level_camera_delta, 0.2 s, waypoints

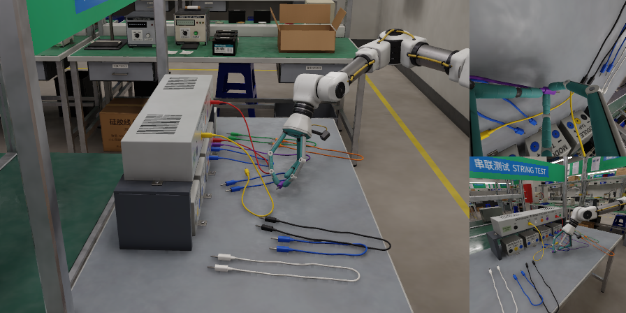R 133 646 1300, -29 82 -50, -42 -58 -70, 12, tips 0 -16 168, 10 2 196, -10 3 197. Base. Camera 1460, 0 40 92, 100 0 0

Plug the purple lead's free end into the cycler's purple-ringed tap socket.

R502450539500521500488t500500500i490499497m511497496 B500500500
